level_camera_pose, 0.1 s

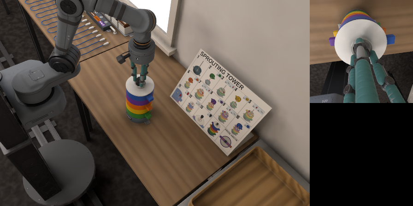R 1 846 751, 0 100 0, 96 0 -27, 31. Base. Camera 1092, 6 80 60, 100 -8 0
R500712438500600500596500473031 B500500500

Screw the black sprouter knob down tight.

R501712438500600500573500432023
